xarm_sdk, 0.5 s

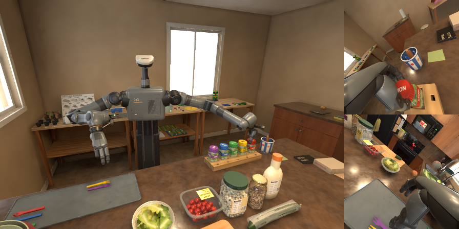R 521 -216 204, 1 1 -100, 94 35 1, 70, tips 17 3 124, 27 90 125, 6 90 125, -13 40 67. L 286 782 128, 1 0 -100, 68 -73 1, 49, tips 17 -14 124, 26 -78 125, 6 -80 124, -13 -40 63. Base. Camera 1322 38 701, -94 12 -32, 13 99 1
right.set_servo_cartesian([521.1, -215.9, 203.6, 179.5, -0.4, 110.6])
right.set_gripper_position(620)
right.move_thumb(17.2, 3.4, 123.7)
right.move_index(27.5, 89.5, 124.6)
right.move_middle(5.6, 90.3, 124.6)
right.move_ring(-13.1, 40.3, 66.5)
left.set_servo_cartesian([286.4, 782.3, 128.3, 179.4, -0.3, 43.1])
left.set_gripper_position(435)
left.move_thumb(16.6, -13.6, 123.6)
left.move_index(26.4, -78.1, 124.8)
left.move_middle(5.6, -80.4, 124.5)
left.move_ring(-13.2, -40.1, 63.2)
base.move(0.0, 0.0, 0.0)

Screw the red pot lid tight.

right.set_servo_cartesian([520.6, -216.3, 203.7, 179.4, -0.4, 110.6])
right.set_gripper_position(623)
right.move_thumb(17.3, 3.5, 123.7)
right.move_index(27.6, 89.4, 124.6)
right.move_middle(5.6, 90.5, 124.6)
right.move_ring(-13.2, 40.3, 66.6)
left.set_servo_cartesian([285.1, 781.5, 129.0, 179.4, -0.8, -6.4])
left.set_gripper_position(302)
left.move_thumb(18.6, -35.5, 119.7)
left.move_index(25.4, -67.2, 123.6)
left.move_middle(5.6, -68.4, 122.4)
left.move_ring(-13.2, -40.1, 59.1)
